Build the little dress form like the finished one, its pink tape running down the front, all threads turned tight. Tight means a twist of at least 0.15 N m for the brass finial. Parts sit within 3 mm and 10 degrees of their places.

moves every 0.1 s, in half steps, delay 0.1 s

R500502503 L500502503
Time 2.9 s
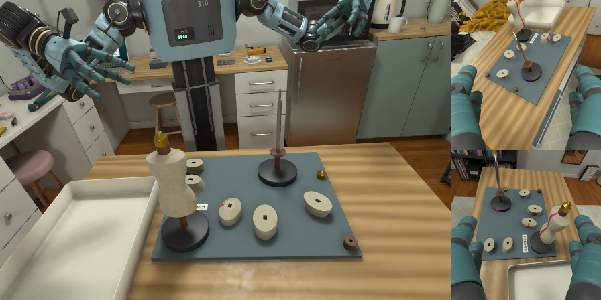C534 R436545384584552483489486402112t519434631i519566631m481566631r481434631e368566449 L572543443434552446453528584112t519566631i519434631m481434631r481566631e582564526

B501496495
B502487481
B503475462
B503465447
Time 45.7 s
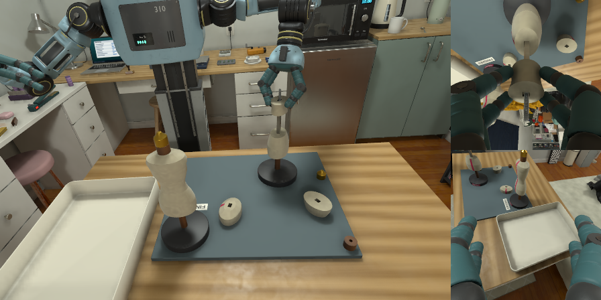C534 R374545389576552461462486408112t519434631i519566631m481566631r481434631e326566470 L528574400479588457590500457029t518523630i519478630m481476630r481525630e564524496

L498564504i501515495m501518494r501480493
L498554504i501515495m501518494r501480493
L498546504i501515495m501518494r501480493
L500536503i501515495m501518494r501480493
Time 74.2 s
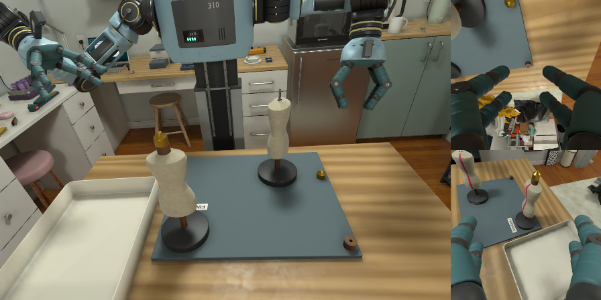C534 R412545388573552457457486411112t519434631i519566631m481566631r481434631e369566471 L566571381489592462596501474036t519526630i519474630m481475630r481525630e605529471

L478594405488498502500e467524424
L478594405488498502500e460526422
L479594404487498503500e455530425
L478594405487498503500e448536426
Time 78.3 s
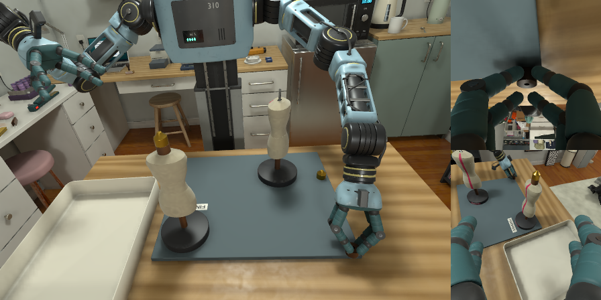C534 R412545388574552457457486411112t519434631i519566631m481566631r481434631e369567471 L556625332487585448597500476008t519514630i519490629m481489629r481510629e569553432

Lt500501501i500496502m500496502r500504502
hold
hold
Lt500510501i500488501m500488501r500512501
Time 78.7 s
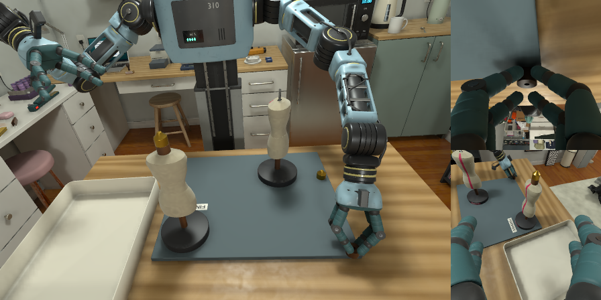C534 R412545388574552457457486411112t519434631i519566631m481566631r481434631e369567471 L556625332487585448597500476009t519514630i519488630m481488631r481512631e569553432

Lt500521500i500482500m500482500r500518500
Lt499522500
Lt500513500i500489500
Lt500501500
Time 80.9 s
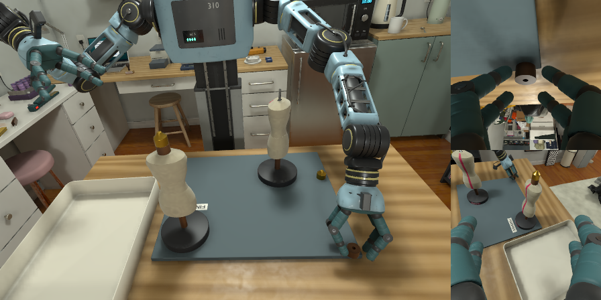C534 R412545388573552457457486411112t519434631i519566631m481566631r481434631e369567471 L555625329487585449597501476034t519526630i519476630m481476630r481524630e565554431

L498502491t500501501m500497501
L499502496
hold
hold
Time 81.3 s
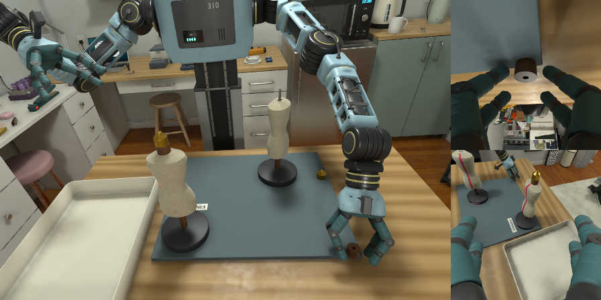C534 R412545388573552457457486411112t519434631i519566631m481566631r481434631e369567471 L555625328487585449597500476038t519527631i519473631m481473631r481527631e559554428

hold
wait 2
Lt500488500i500511500m500512500r500488500
L500502500
Lt500492500i500512500m500511500r500489500
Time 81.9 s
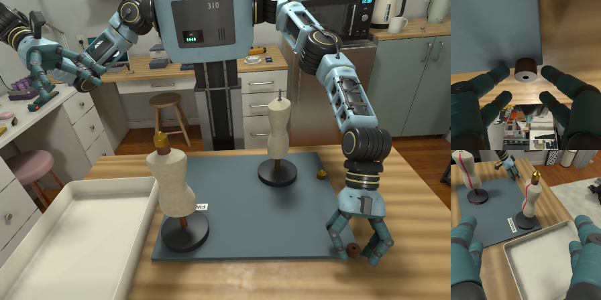C534 R412545388574552457457486411112t519434631i519566631m481566631r481434631e369567471 L555625328487585449597501476031t519522632i519475631m481477631r481523631e558554428

Lt500495500i500506500m500505500
Lt500496499i500505499m500503499r500497499
Lt500491496i500512495m500509496r500491496
Lt500487494i500519492m500516493r500484493
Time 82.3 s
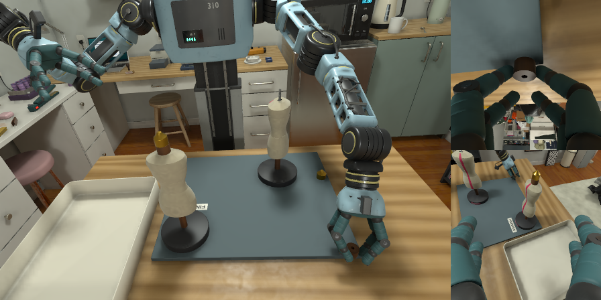C534 R412545388574552457457486411112t519434631i519566631m481566631r481434631e369567471 L555625327487585449597501476022t519517632i519479632m481485631r481515631e557554428

Lt500489495m500513494r500487494
Lt500489496i500521492m500509496r500491496
L503502500t500488496i500522492m500508497r500492497
hold
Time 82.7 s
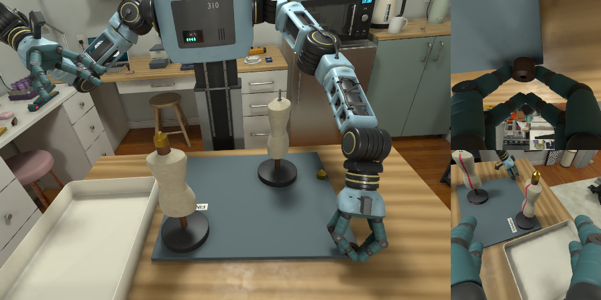C534 R412545388574552457457486411112t519434631i519566631m481566631r481434631e369567471 L555625327487585449597500476019t519515630i519479631m481494627r481506627e557554428

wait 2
Lt500489496i500520493m500506497r500494497
hold
Lt500492498i500516495m500502499r500498499
Lt500494498i500514496m500500499r500500499
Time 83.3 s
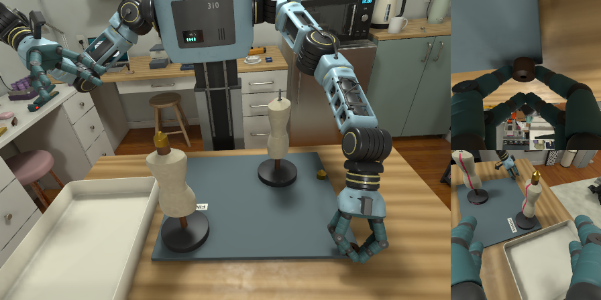C534 R412545388574552457457486411112t519434631i519566631m481566631r481434631e369567471 L555625327487585449597500476019t519515631i519479631m481494628r481506628e556554428

Lt500497499i500509497m500496501r500504501
L500490503i500508498m500496502
L498468510499502498500i500509497
L490442523500508500500t500494498i500510497m500499500r500500501
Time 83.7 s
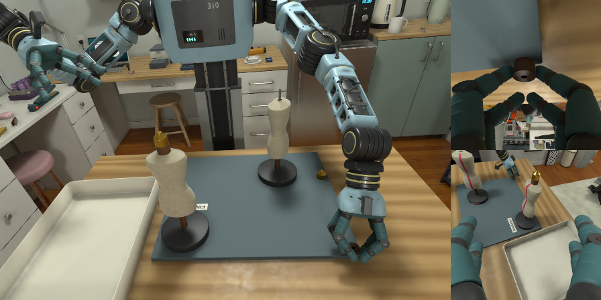C534 R412545388574552457457486411112t519434631i519566631m481566631r481434631e369567471 L555624327487585448597500476021t519516631i519479631m481490629r481509628e557554428

L484424547500514500500t500493498i500512497m500502499r500498500
L476412566500518500500t500492497i500514495m500505497r500496498
L470406578500522500500t500490497i500516495m500506498r500494498e601446552
L466404582501524502500t500490496i500517494m500506497r500494497e583444549
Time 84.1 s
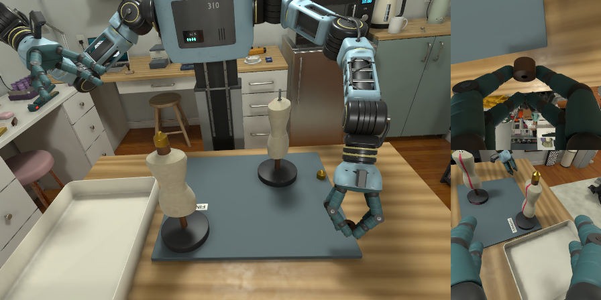C534 R412545388574552457457486411112t519434631i519566631m481566631r481434631e369567471 L552611335484585449595499469020t519516631i519480631m481492628r481507628e575548434

L464404583501524502500t500489496i500519493m500506498r500494497e569450547
L464404583503524500500t500488496i500520493m500507497r500493497
L464402580503524500500t500489496i500519493m500506497r500494497
L464400580503526500500i500518493r500495497
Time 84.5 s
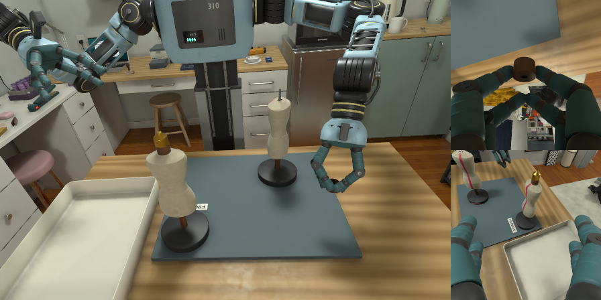C534 R412545388574552457457486411112t519434631i519566631m481566631r481434631e369567471 L546594349478585452590499457019t519515631i519480631m481494627r481506627e589539443

L465400577501526502500t500490496m500504498r500496498
L465400577501526502500i500517494
L465402577501524502500
L463402581503526500500
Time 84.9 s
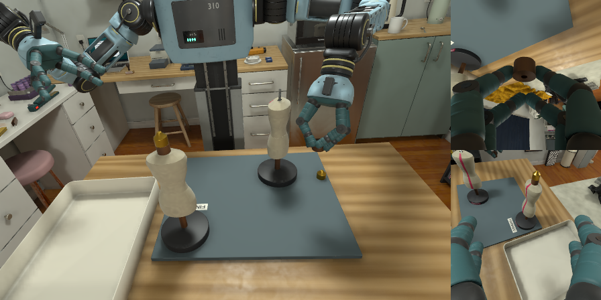C534 R412545388574552457457486411112t519434631i519566631m481566631r481434631e369567471 L540577362471585456583499444019t519515631i519480631m481494627r481506627e596534451

L462408584503526500500
L460416591503528500500i500518493m500505498r500495498
L460424597501530502500
L458442598501532502500e515478532
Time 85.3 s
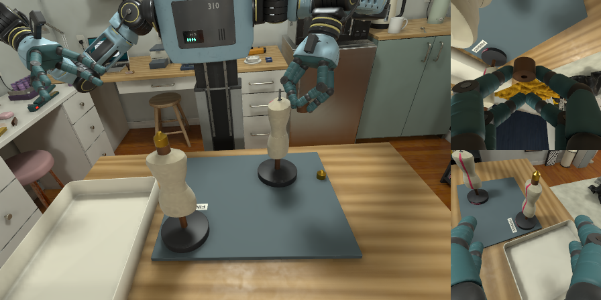C534 R412545388574552457457486411112t519434631i519566631m481566631r481434631e369567471 L533561377465585461574500432019t519515631i519480631m481494627r481506627e599530456

L460460594501532502500
L466482582500528500500
L473502568500522500500
L482512548501516502500
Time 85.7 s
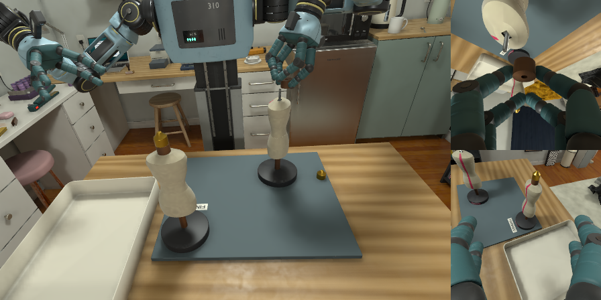C534 R412545388574552457457486411112t519434631i519566631m481566631r481434631e369567471 L526554392459585467561499421019t519515631i519480631m481494627r481506628e602527462

L489512527
L496506511t500491497i500516495m500502499r500497499
Lt500495499i500511497m500498501r500502501
Lt500496499i500509497m500496501r500503501
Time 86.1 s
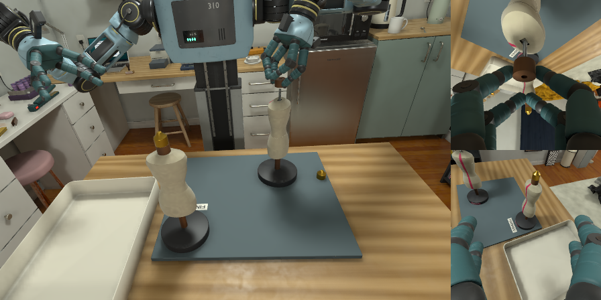C534 R412545388574552457457486411112t519434631i519566631m481566631r481434631e369567471 L524556396456585470557500418019t519515631i519480631m481493627r481506628e603528464

Lm500497501r500503501
Lm500497501
L501506502503500500500
L501510502
L501512502t500494498m500501500
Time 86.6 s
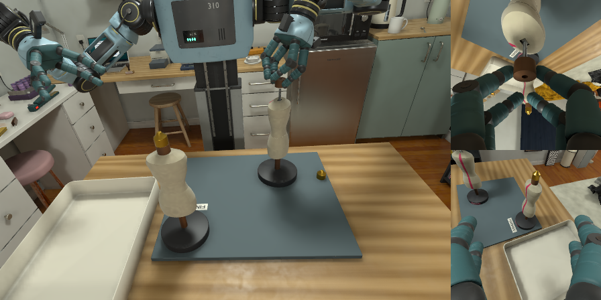C534 R412545388573552457457486411112t519434631i519566631m481566631r481434631e369567471 L525556396456585470557501418020t519516631i519480631m481490629r481509629e603528464

L500512503i500510497r500499500
L501512504
L501512504
L501512502
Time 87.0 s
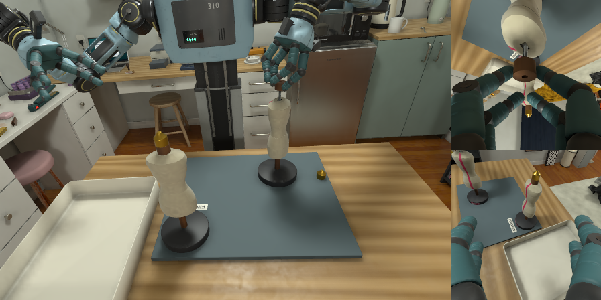C534 R412545388573552457457486411112t519434631i519566631m481566631r481434631e369567471 L525558396456585471557501418020t519516631i519480631m481490629r481509629e603528464

L501514502
L501514502
L500510503
L500506503i500509497m500499500r500501500
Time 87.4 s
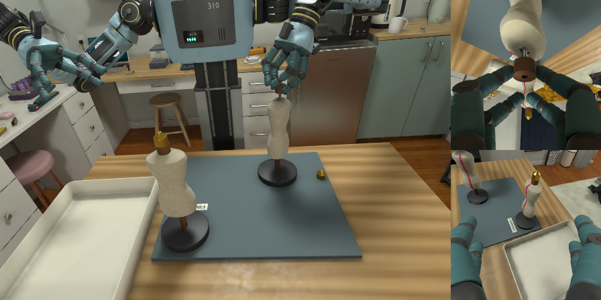C534 R412545388573552457457486411112t519434631i519566631m481566631r481434631e369567471 L525560396456585471557501418020t519516631i519480631m481491629r481508629e603528465

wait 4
Li500510497m500501500r500499500
L500502503
hold
hold
L501514504
L501524504
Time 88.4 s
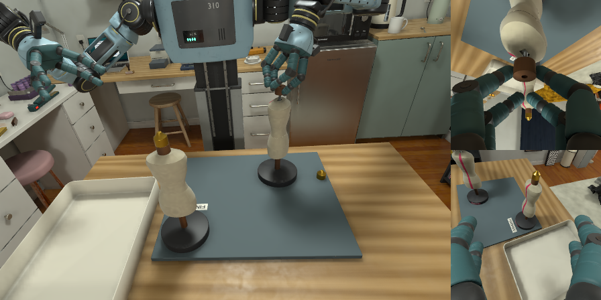C534 R412545388573552457457486411112t519434631i519566631m481566631r481434631e369567471 L525561397456585471557501418020t519516631i519480631m481491629r481508629e603529465

L501528504
L501522502t500496499i500507498r500501500
L501516502t500499500i500502500r500501500
L501510502t500501500i500499500m500499500
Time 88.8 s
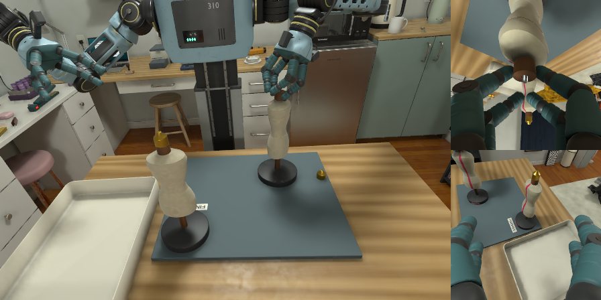C534 R412545388573552457457486411112t519434631i519566631m481566631r481434631e369567471 L525564397456585471557501418020t519516631i519480631m481491629r481508629e604529465

Lt500503500i500497500m500496500r500503500
Lt500505499i500495499m500494500r500505500
Lt500514500i500486500m500483502r500517502
Lt500511500i500491500m500484502r500517502
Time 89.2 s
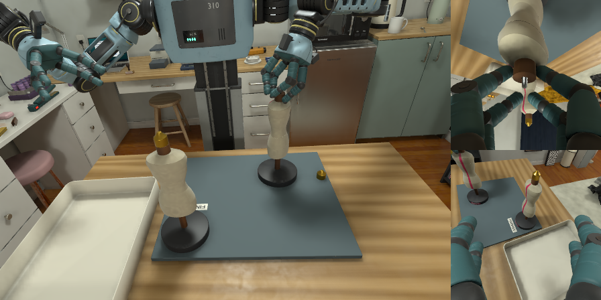C534 R412545388573552457457486411112t519434631i519566631m481566631r481434631e369567471 L525566397456585471557501418026t519519631i519477631m481488629r481511629e604530465

Li500496500m500486502r500515502
hold
hold
L509488508502494499500
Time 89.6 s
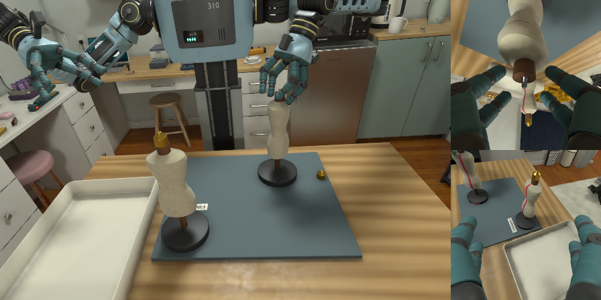C534 R412545388573552457457486411112t519434631i519566631m481566631r481434631e369567471 L525566397456585471557501418045t519530631i519469631m481472631r481528631e604530465

L518470516502484496500
L530458522505468493500m500499500r500501500
L537456524507452492500t500499500i500501500m500499500
L543464519510442490500m500500501
